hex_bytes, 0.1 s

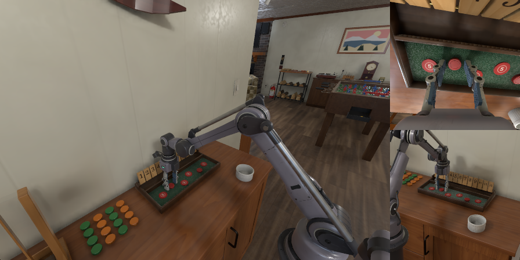R -116 568 597, -1 100 0, 60 0 80, 44. Camera 599, 0 43 90, 100 0 0

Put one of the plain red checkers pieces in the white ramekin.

8008008007E9812800F76
